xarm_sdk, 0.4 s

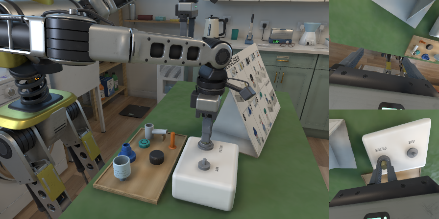R 581 -75 933, 0 0 -100, 0 -100 0, 16. L 441 268 1118, 0 0 -100, 0 -100 0, 110. Camera 638 -601 1251, -28 86 -43, 95 31 1
right.set_servo_cartesian([581.4, -74.8, 933.0, 179.7, -0.2, -0.1])
right.set_gripper_position(122)
left.set_servo_cartesian([441.1, 268.1, 1118.5, -180.0, 0.0, 0.0])
left.set_gripper_position(850)

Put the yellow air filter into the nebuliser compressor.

right.set_servo_cartesian([581.3, -74.6, 923.5, 179.7, -0.2, 0.0])
right.set_gripper_position(84)
left.set_servo_cartesian([441.2, 268.1, 1118.4, -180.0, 0.0, 0.0])
